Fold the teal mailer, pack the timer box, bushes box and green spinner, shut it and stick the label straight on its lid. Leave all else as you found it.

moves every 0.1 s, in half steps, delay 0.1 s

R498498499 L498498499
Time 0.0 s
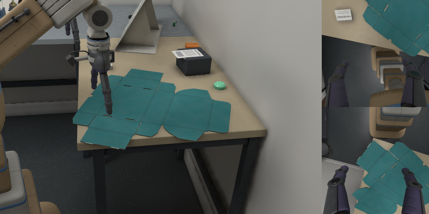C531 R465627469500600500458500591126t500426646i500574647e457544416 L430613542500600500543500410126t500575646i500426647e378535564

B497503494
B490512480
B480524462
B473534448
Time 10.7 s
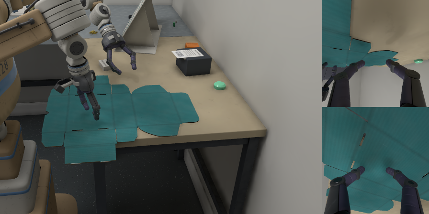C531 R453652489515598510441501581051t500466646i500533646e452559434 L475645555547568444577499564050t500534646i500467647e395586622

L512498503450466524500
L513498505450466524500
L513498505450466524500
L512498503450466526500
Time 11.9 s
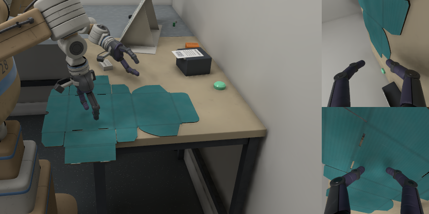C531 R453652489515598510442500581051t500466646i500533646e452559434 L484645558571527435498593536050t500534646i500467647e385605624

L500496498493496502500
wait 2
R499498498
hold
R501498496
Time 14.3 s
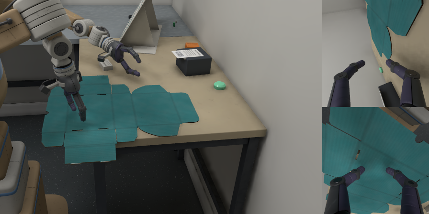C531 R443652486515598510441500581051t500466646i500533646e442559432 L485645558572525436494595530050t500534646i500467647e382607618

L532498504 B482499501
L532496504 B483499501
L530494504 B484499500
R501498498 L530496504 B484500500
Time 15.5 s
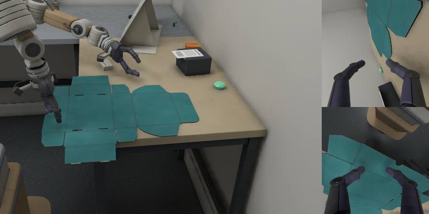C531 R425652483515598510441500581051t500466646i500533646e424559428 L485645557573525436494595530050t500534646i500467647e378609605

L505498497500502500500 B496500500
hold
hold
L499496498
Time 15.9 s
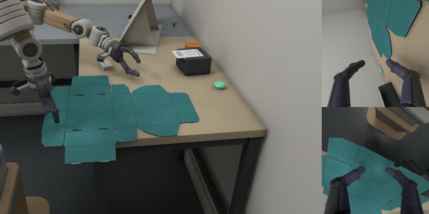C531 R424652482515598510441500581051t500466646i500533646e423559428 L485645557572525435494595530050t500534646i500467647e378609603

hold
hold
hold
R499508498 L502502492
R497518497 L506508485
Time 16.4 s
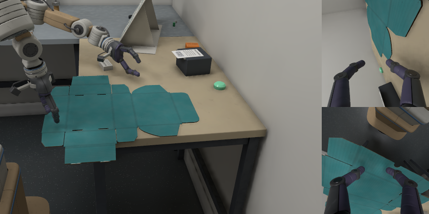C531 R424652482515598510441500581051t500466646i500533646e423559428 L485645557572525435494595530050t500534646i500467647e378608603

R497526497500502500500 L509512482500502500500
R497530497 L508510484
R497528497500502500500 L510504478
R497524497 L512500472
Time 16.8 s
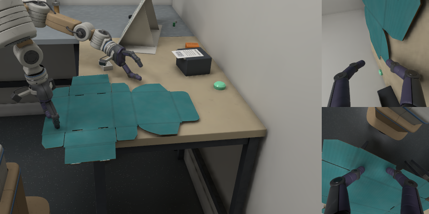C531 R424658482515598510442500581051t500466646i500533646e424562429 L487648554571525435494595530050t500534646i500467647e381610600

R497514497 L517496461
L521496454
Rt500500501 L524494446
R499496498 L524496448
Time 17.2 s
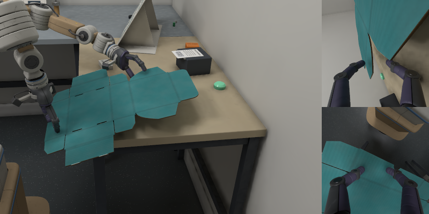C531 R424661482515598510442501582051t500466646i500533646e425565430 L491648547571525434495595530050t500534646i500467647e385611595

R499482498 L518496457
R501468498 L513496466
R510456501502502499500 L507496483
R526454505505500495500
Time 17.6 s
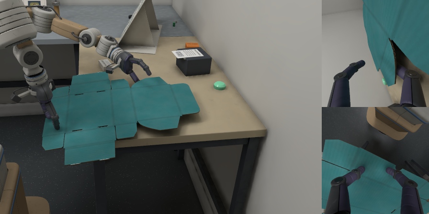C531 R424657482515598510442500582051t500466647i500533646e424563429 L496648538571525435495595530050t500534646i500467647e389612589

R558464509509500490500
R586478512513500483500e504498478
R604486513514500479500e508508479
R602488514514500479500e509512482 L497496497t500499499
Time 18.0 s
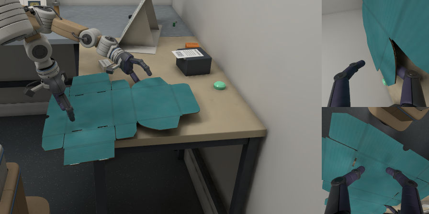C531 R438651485523596517442500582051t500466647i500533646e424560425 L496648538572525435495595530050t500534646i500467647e390612588

R578500510513500483500e509518488
R552514506509500488500
R526528503
R506534500501500496500
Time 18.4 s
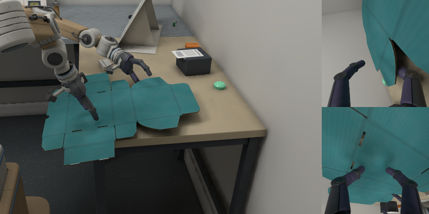C531 R454652487532592523442500582051t500466647i500533646e425563422 L496648538572525435494595530050t500533646i500467647e390612588

R498534499
R497528497t500500499
R497520497
Rt500501500i500500501
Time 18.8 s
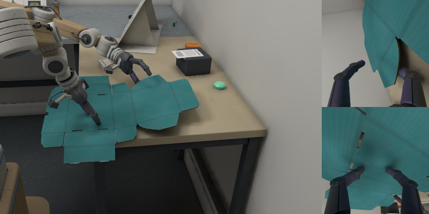C531 R454656488534591524442501582051t500465646i500533645e427566423 L496648538572525435495595530051t500535646i500467647e390612588

Rt500503500i500497501 Lt500498501
Rt500508499i500490499
Rt500513498i500482497 L497494497503502497500
Rt500515497i500480496 L491480494507508483500
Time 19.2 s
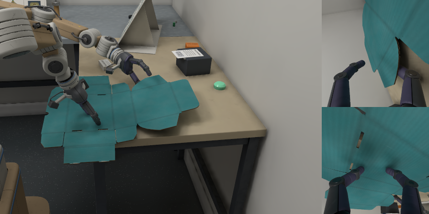C531 R454656488534591524442500582051t500465645i500533645e427567423 L496648538572525435495595530051t500535646i500467647e390612588

Rt500514498i500485497 L482464491510516470500
Rt500507500i500499501 L468450489516526457500t500497499
Rt500495503i500518505 L457444489522530448500
Rt500494503 L454444488525532445500t500496499
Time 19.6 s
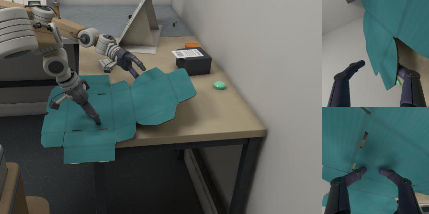C531 R455657487536591522443503582029t500471644i500516643e427567424 L491641537567515427522590538052t500535647i500467647e388612591

Rt500494503i500519504 L469464494516520463500
Rt500495502i500518503 L486486496506508487500t500496499
Ri500518503 Lt500496499
R494518498503500505500i500518503
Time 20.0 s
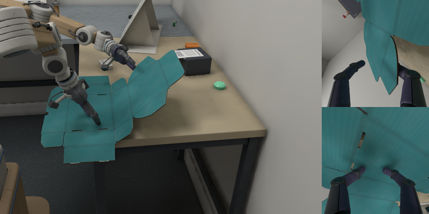C531 R454656487535591522443502582042t500467646i500526645e427566424 L486635535560508421545579542050t500534646i500467647e386610594

R494518498t500495502i500518503 L499496498t500496500
Ri500518503 L499496498
R499498498500500500500i500518503
Ri500518503 L499498498
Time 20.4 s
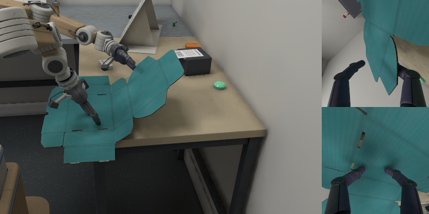C531 R454656487535591523443501582047t500467646i500531646e427566424 L486635535560509421544579542049t500533646i500467647e386610594

L497496497
Rt500500499
Ri500510501 Lt500498500
R494508500t500501499i500508500 L495494497501502496500
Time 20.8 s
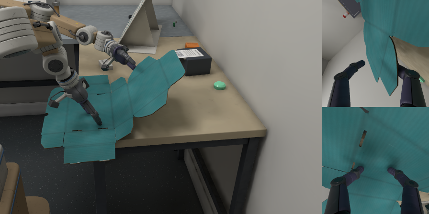C531 R455656487535591523443501582058t500464647i500538647e427566423 L486635536560509421544579542049t500532646i500467647e386610594

R491520502499500502500t500502500i500507501 L485486494507508487500
R489530501499500504500i500506501 L475476493515516475500t500498499
R490528497t500503500 L461470492528524466500t500498499
Ri500507502 L453470492537528460500t500498499
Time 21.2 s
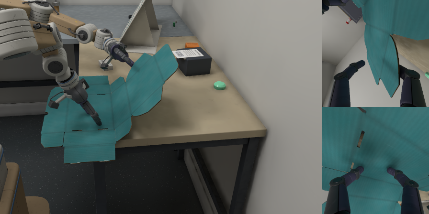C531 R454656488535590524443500582056t500463646i500536646e427567423 L482632535555508417557570544050t500533646i500467647e386609595

Rt500505499i500506502 L446470492543532455500
L444476493545532456500
Rt500506499i500505502 L440480492548532459500
L436486493548528459500
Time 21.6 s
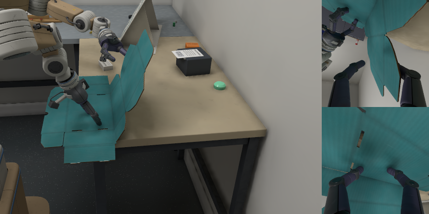C531 R454656488535590524443500582056t500463646i500536646e427567423 L471628533540520410583533544050t500534646i500467647e384598600

Rt500507500i500504503 L434492493550526459500
R490526497t500508500 L432496492551524457500
Ri500503503 L430502490551518457500
Rt500509500 L428510489547512455500t500498500
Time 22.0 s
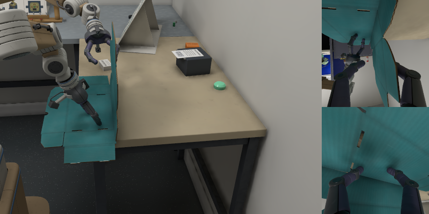C531 R454656488535590524443500582056t500463646i500536646e427567423 L457627532534540415594491533050t500534646i500467647e379581605

Ri500502503 L428520489538506450500e447490536
Rt500510500 L435528489523504450500
Rt500510499i500501502 L445528490514502456500t500497500
L459522491507502465500
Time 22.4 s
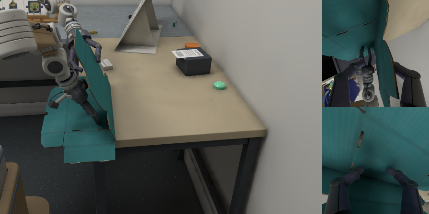C531 R454656488535590524443500582054t500465647i500535647e427567423 L444632530546546424585453523050t500534646i500467647e368577612

Ri500501503 L479510494503500480500
Rt500508499i500501503 L497500497500500500500e497512503
Rt500508499i500500502 L518484501496502522500t500494499e517494490
Ri500501502 L540474504492502539500t500494499
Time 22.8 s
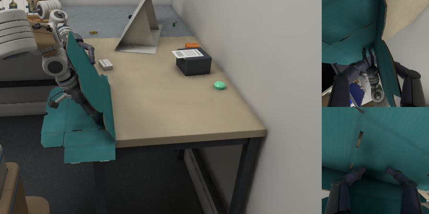C531 R454656488535591525443499582049t500468646i500534647e427567423 L441634530551543425580444522052t500535647i500467647e364582615

R493528494495498503500 L562466508488500553500
Rt500505499 L569466514482498559500
Rt500504500i500500502 L566474517466490551500
L562484523451484543500
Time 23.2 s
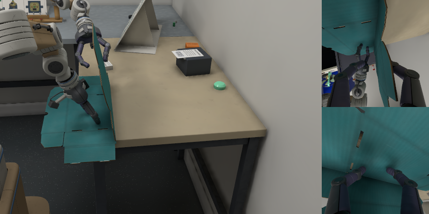C531 R454656488534591525443499582049t500469645i500535647e427567423 L453628532534549420594480527048t500531646i500467647e374578608

Rt500503500 L560494530447480538500t500500499
R493522496t500502500i500499502 L558498538447478538500
R493510494 L551506549450474539500t500501500
R499496496495500503500t500502500 L544512559452472539500
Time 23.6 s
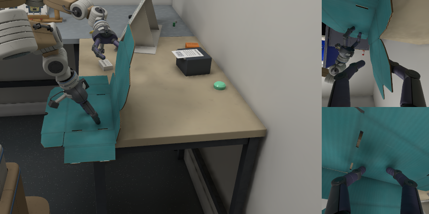C531 R454656488534591525443499582048t500469646i500534647e427567423 L466627539535527410589521541048t500532645i500467647e380590604

R514488495492500508500t500501500 L535512563454470540500t500502501
R525486498489500510500t500497501 L521510555469478533500
R523502500t500496500i500499499 L493506533506498510500
R515520500497500503500i500499498 L469500508541518486500
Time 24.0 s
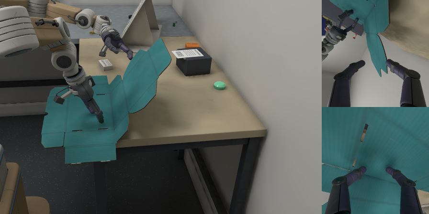C531 R458655488529594520443500582048t500469646i500534649e426566425 L473630552545514412572552545050t500533646i500467647e380602603

R505526497t500498500 L455498496556526476500
R502526494 L451500497560528477500
R500526494 L451502497559528478500
L453502498559530478500
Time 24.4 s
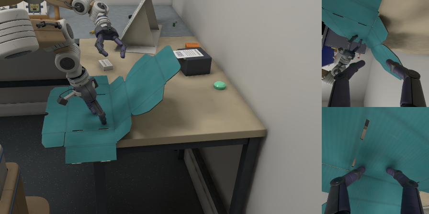C531 R459656488528594520443500582050t500468645i500534646e427568426 L463630552533542416587521545050t500534646i500467647e379588605

Rt500498501 L453502496560530477500
L452502494558528478500
R499526496t500497502i500498502 L449502491559528478500e484436490
L445506481555526481500e486456492
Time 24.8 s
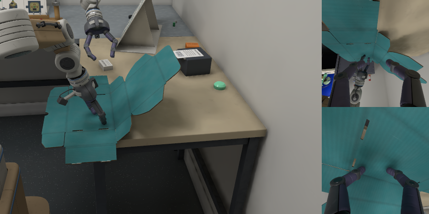C531 R459656488528594520443500582050t500468645i500534645e427568426 L453632552527569433595490528050t500534646i500467647e376570605

L439514457537514493500e489472495
Rt500497502i500498503 L434520435522504504500e498482493
L428526421517498507500
Rt500497502 L428530419516498508500
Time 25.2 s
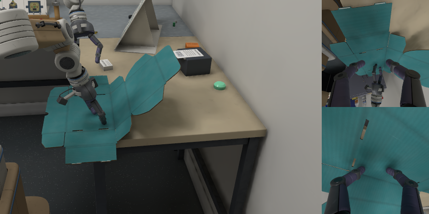C531 R459656488528594520443500582050t500467646i500533646e427568427 L440636543525583450597480516050t500534646i500467647e374563604

Rt500497502 L428530419516498508500
L429530417514498508500
L427530417514496508500
R502528494 L431528424514496508500e545476431
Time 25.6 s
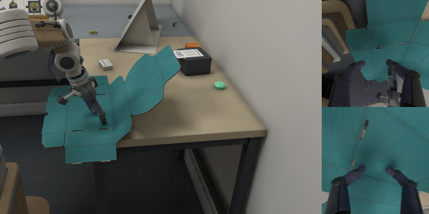C531 R459656488528594520443500582049t500467646i500533646e427568427 L425643526522589460597483516050t500534646i500467647e379560597

Rt500496501 L441524435513498507500e540476428
L454524447510498503500
L477536463507498496500
L491548473507500489500
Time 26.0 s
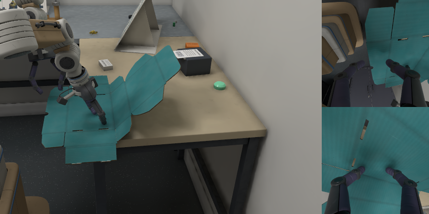C531 R459656488528594520443500582049t500467646i500533646e427568427 L413649514520593469597484517050t500534646i500467647e387556583

L499554481508500486500
Ri500500502 L502548484507500481500
L513526491506500477500
L525506500504500476500
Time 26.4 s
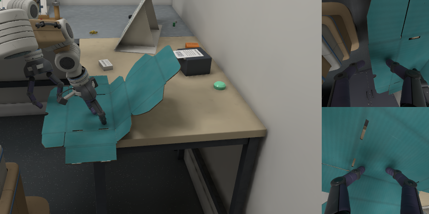C531 R459656488528594520443500582049t500467646i500533646e427568427 L414659510531591474595472516050t500534646i500467647e395561573

Rt500496501 L536492505503500482500
L537480508498500491500
L531464506496500501500e482480530
L526454505496502509500e475472533
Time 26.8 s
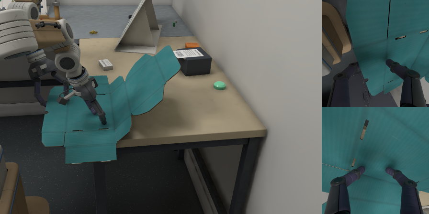C531 R459656488528594520443499582049t500467646i500533646e427568426 L421657512540588474592463515053t500534646i500464647e396562572

L526450505494502513500i500505499e473474532
Ri500501502 L533452507492502516500i500508499
L542456507492500516500i500510499
Rt500495502 L549464509493500517500i500512498
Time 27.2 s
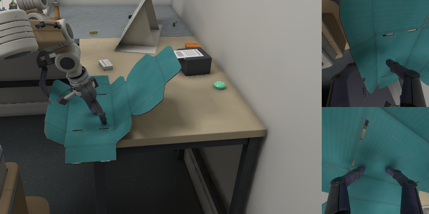C531 R459656489528594520443499582049t500467646i500533647e427569426 L426648513531590470595473516057t500534646i500460647e391557578

L553474510494500513500i500513498
L555486510496502509500i500514498
L557498511497500505500i500515498
L553506510i500515498
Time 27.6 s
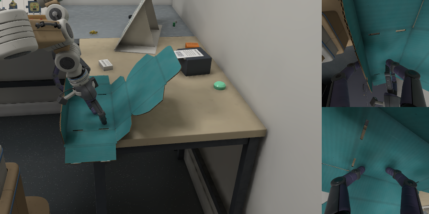C531 R459656489529594520444500583049t500467646i500533647e427568427 L435644515523591466597482516055t500534646i500462647e390558580

Rt500495501 L545512510
Ri500502502 L533512507i500512498
L519508505
L504500501i500512498
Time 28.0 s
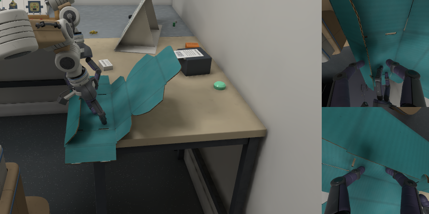C531 R459656489529594520444500583049t500467646i500533647e427568427 L444647517521591466597483516051t500534646i500466646e393562578

L483492495
L464482495i500509499e484478512
L446466502501500498500
L435456512503500497500i500503500
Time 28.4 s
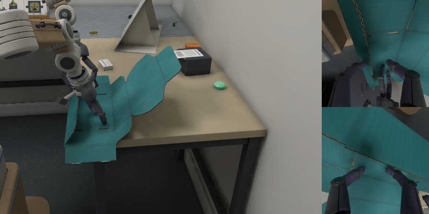C531 R459656489528594520443499582049t500467646i500533647e427568426 L440645516522591466597482516043t500534646i500474645e392560579

L435456518503500497500i500501500
L448464515i500498501
Rt500494502 L469478508500502500500i500495501
Ri500503502 Li500493501
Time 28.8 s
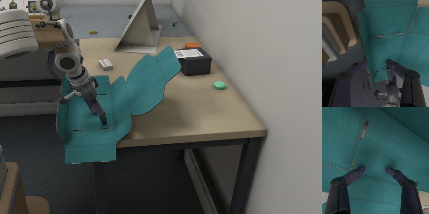C531 R459656489528594520443499582049t500467646i500533647e427568426 L428637520525591467596480516043t500534646i500474646e384553586

Li500494501
Li500496500
hold
Rt500494501 L498498501499496502500t500491500i500509500
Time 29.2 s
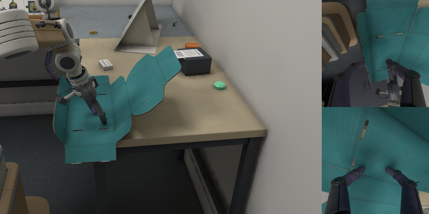C531 R459656489529594520444500583049t500467646i500533647e427568427 L428636520524591467597480516049t500534646i500468647e383553587

L492502508495482511500t500488500i500512500
L484506514491466520500t500488500i500512500
Ri500504502 L478508521485454527500t500488500i500512500
L474510526484446531500t500493498i500510497e483514533
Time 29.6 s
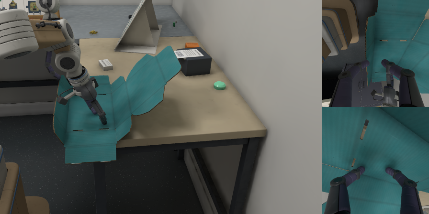C531 R459656489528594520443499582050t500466646i500533646e427568427 L425637522521592466594490532025t500521646i500479647e382554589

L472510528483442535500t500498500i500502500
L474510526483442535500t500493498i500510497
L472512528481442534500t500501501i500498501
L472512528481442534500t500494498i500509497
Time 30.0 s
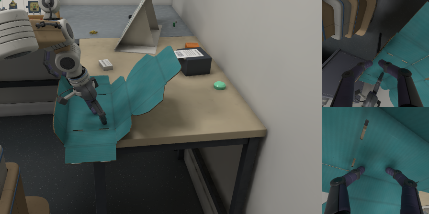C531 R459656489528594520443499582050t500466646i500533646e427568426 L420640528514591461572517567009t500513645i500488645e379558596

L472512528481444534500t500501501i500497502
L472512528483444535500
Ri500505502 L474512528483444535500i500496502e463524538
L474512528483442535500t500503501
